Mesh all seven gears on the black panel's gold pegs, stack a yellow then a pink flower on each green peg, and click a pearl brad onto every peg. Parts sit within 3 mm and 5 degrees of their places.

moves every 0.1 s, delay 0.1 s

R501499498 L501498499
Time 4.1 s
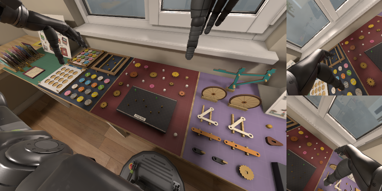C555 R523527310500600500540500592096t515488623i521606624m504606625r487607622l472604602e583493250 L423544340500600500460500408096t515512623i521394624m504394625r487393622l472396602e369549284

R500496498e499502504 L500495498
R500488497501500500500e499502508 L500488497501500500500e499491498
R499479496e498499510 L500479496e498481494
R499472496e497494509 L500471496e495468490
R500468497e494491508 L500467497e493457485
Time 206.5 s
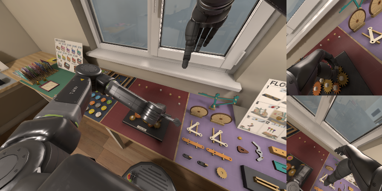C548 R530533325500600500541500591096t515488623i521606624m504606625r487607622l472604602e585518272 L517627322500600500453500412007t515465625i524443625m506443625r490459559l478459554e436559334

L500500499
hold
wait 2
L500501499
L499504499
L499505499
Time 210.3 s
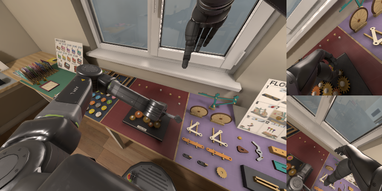C548 R530533325500600500541500591096t515488623i521606624m504606625r487607622l472604602e585519272 L519628325500600499453499412014t515468624i524439625m506438625r490460566l478461559e436559334

L495496490
L495499488
L496505490
L498510494
L499510498t499500500
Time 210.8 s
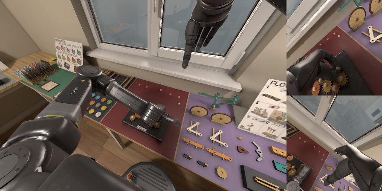C548 R530533325500600500541500591096t515488623i521606624m504606625r487607622l472604602e585518272 L517629322500600500453500412014t516468625i524439625m506438625r490460566l478461559e436561334

hold
hold
hold
Lt500497500i500503500m500502500
Lt500495500i500505500m500504500
Lt500495500i500506500m500504500
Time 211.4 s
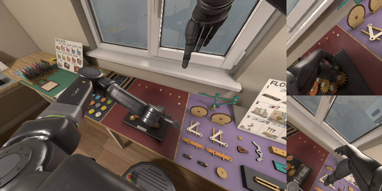C548 R530533325500600500541500591096t515488623i521606624m504606625r487607622l472604602e585518272 L516631322500600500453500412012t515467625i524440626m506439625r490460566l478461559e436562333

Li499506500m500504500
Lt500500499i499500499m500504500
Li499500499m500505500
Lt501494498i499505498m500501499
Lm500499499r500500498l501500499
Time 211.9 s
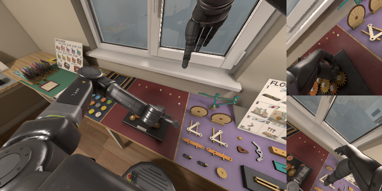C548 R530533325500600500541500591096t515488623i521606624m504606625r487607622l472604602e585518272 L516631322500600500453500412008t515466624i524442626m506444626r490460566l478461559e436562333

Ll501500498
L500497499i499504499m500500499r500500497e501496501
L500494499t500495499m500502499r500499498e501494501
L501492499m500502500l500500499
L501492499
